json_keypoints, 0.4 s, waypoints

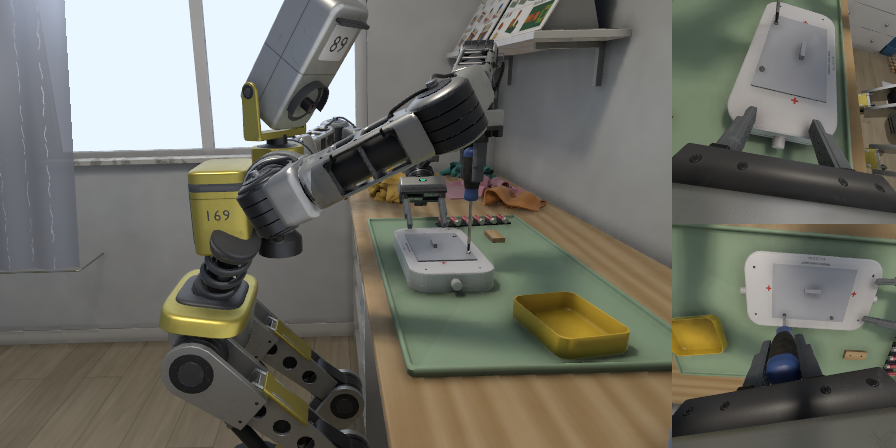R 410 -60 212, -1 0 -100, -28 96 0, 29. L 368 142 63, 0 -75 -66, -100 0 0, 70. Base. Camera 136 -999 383, 1 96 -27, 100 -2 -2
{"right": {"points": [410.4, -59.9, 332.1, 416.6, -83.4, 212.0, 402.9, -36.0, 212.2]}, "left": {"points": [368.1, 232.2, 142.3, 322.8, 142.1, 63.3, 412.6, 141.7, 63.4]}, "base": [0.0, 0.0, 0.000]}

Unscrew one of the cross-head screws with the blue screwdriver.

{"right": {"points": [410.8, -58.5, 334.2, 405.3, -66.7, 214.1, 416.0, -49.5, 214.2]}, "left": {"points": [367.7, 231.6, 135.9, 321.8, 143.0, 55.6, 411.7, 142.2, 55.3]}, "base": [0.2, 0.1, 0.001]}
